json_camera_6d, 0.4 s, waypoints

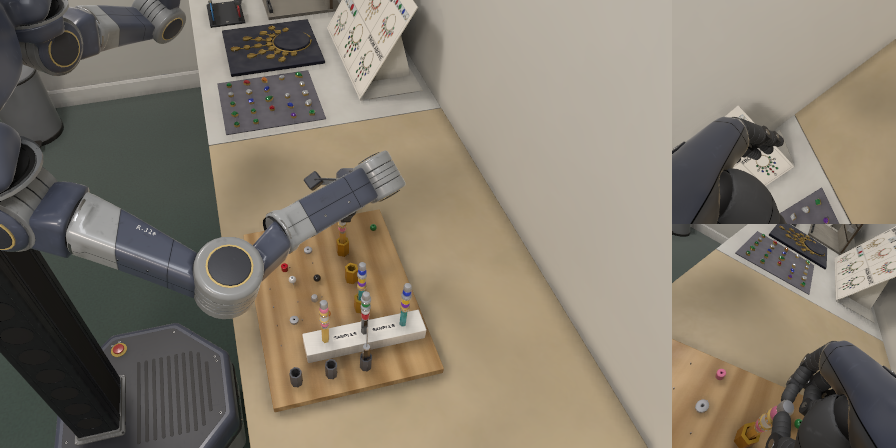R 13 -25 1133, -14 66 74, -12 -75 65, 2, tips 18 34 106, 18 58 107, 7 43 68, -9 40 61, -21 40 55. L -148 -479 1183, 1 67 74, -97 18 -15, 96, tips 15 12 123, 21 -106 124, 4 -106 125, -13 -107 122, -28 -104 102. Base. Camera 974, -1 -67 -74
{"right": {"position": [0.013, -0.025, 1.133], "rotation": [-0.983, -0.002, -0.182, -0.118, -0.752, 0.649], "gripper": 0.002, "thumb": [0.018, 0.034, 0.106], "index": [0.018, 0.058, 0.107], "middle": [0.007, 0.043, 0.068], "ring": [-0.009, 0.040, 0.061], "little": [-0.021, 0.040, 0.055]}, "left": {"position": [-0.148, -0.479, 1.183], "rotation": [0.233, 0.720, -0.653, -0.972, 0.181, -0.147], "gripper": 0.096, "thumb": [0.015, 0.012, 0.123], "index": [0.021, -0.106, 0.124], "middle": [0.004, -0.106, 0.125], "ring": [-0.013, -0.107, 0.122], "little": [-0.028, -0.104, 0.102]}, "base": [0.000, 0.000, 0.000]}

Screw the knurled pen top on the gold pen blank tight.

{"right": {"position": [0.013, -0.025, 1.133], "rotation": [-0.857, -0.464, 0.226, 0.506, -0.667, 0.547], "gripper": 0.000, "thumb": [0.019, 0.039, 0.103], "index": [0.019, 0.052, 0.105], "middle": [0.007, 0.043, 0.064], "ring": [-0.009, 0.041, 0.058], "little": [-0.021, 0.041, 0.052]}, "left": {"position": [-0.148, -0.480, 1.183], "rotation": [0.233, 0.721, -0.653, -0.972, 0.181, -0.147], "gripper": 0.096, "thumb": [0.015, 0.012, 0.123], "index": [0.021, -0.106, 0.124], "middle": [0.004, -0.106, 0.125], "ring": [-0.013, -0.107, 0.122], "little": [-0.028, -0.104, 0.102]}, "base": [0.000, 0.000, 0.000]}
